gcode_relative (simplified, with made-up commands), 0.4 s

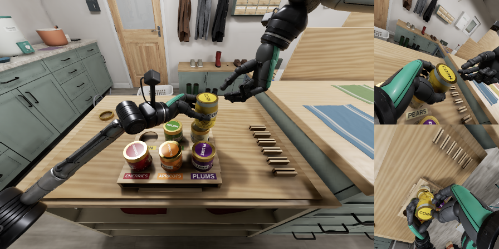R 515 -115 266, 1 83 -56, -11 -56 -82, 14, tips 15 33 124, 24 61 125, 7 61 126, -10 41 66, -22 39 59. L 512 -57 200, 0 -93 -36, -100 0 0, 65, tips 14 -10 124, 20 -90 125, 4 -91 125, -13 -90 122, -28 -86 110. Base. Head 0 30. Camera 180 0 434, 75 0 -67, 0 -100 0

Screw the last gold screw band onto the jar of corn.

T1 G91 G1 X0.0 Y0.0 Z0.0 A0.0 B0.0 C0.0 S13.4
T2 G91 G1 X0.0 Y0.0 Z0.0 A0.0 B0.0 C0.0 S50.5
M100 (base) 0.0 4.6 0.0
